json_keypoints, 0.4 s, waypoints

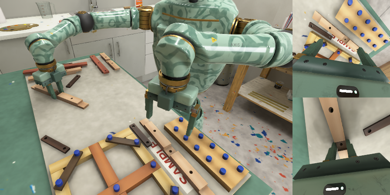R 608 -372 24, 0 0 -100, -100 -9 0, 30. L 596 143 123, 0 0 -100, 0 100 0, 110. Base. Camera 912 264 454, -68 -42 -60, -53 85 1
{"right": {"points": [608.1, -372.1, 144.2, 632.8, -369.9, 24.2, 583.3, -374.3, 24.2]}, "left": {"points": [595.9, 142.9, 243.0, 595.9, 208.0, 123.1, 596.0, 78.0, 122.9]}, "base": [0.0, 0.0, 0.000]}

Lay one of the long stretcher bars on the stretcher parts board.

{"right": {"points": [604.7, -369.1, 178.8, 623.8, -366.7, 58.7, 584.7, -371.6, 58.8]}, "left": {"points": [595.8, 143.0, 243.0, 595.9, 208.2, 123.1, 596.0, 78.2, 122.9]}}
